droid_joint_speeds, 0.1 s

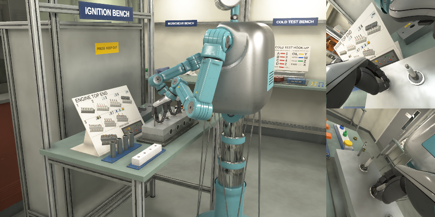R joints 65 -8 -93 48 88 -105 -148, 364 -20 106, 0 0 -100, -88 -47 0, 6, tips 15 36 124, 24 60 125, 7 54 125. L joints 6 17 -42 118 -20 -96 66, 365 145 107, 0 0 -100, -90 -44 0, 7, tips 15 -34 125, 24 -55 126, 6 -57 126. Torso joints 451. Base. Camera -393 1513 572, 46 -85 -25, -88 -48 0

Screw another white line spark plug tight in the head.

[-0.06, 0.31, 0.32, 0.10, 0.40, 0.32, 1.16, 1.00, -0.010, -0.025, 0.010, 0.007, 0.011, 0.013, -0.003, 0.018, 0.007, 0.04, 0.70, -0.06, 0.32, 0.88, 0.82, -0.85, 1.00, 0.000, 0.000, 0.000, 0.000, 0.000, 0.000, 0.000, 0.000, 0.000, -0.008, 0.000, 0.000, 0.00]
